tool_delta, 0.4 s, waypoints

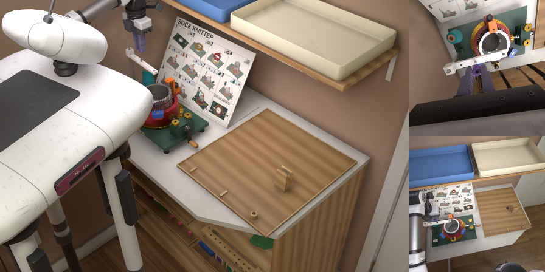R -245 875 1487, 0 100 -1, 66 -1 -76, 17. Base. Camera 1179, -1 66 75, 100 2 0

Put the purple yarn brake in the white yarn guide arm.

R498497512500500498483
